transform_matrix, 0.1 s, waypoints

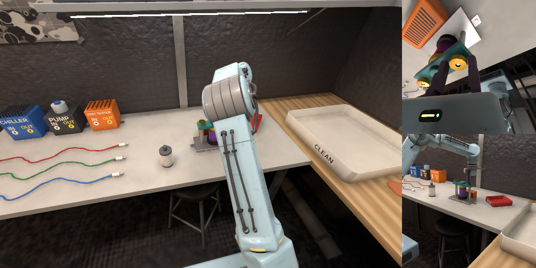R 622 -108 985, 1 1 -100, -42 -91 -1, 38. Base. Head -12 40. Camera 23 166 1425, 75 -16 -64, -21 -98 0
matrix: 0.908 -0.419 0.006 0.622 -0.419 -0.908 0.010 -0.108 0.001 -0.012 -1.000 0.985; gripper: 0.038
base: 0.000 0.000 0.000
head: -0.215 0.692

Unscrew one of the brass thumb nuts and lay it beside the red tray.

matrix: 0.673 -0.739 0.001 0.617 -0.739 -0.673 0.012 -0.103 -0.008 -0.008 -1.000 0.983; gripper: 0.037
head: -0.228 0.689
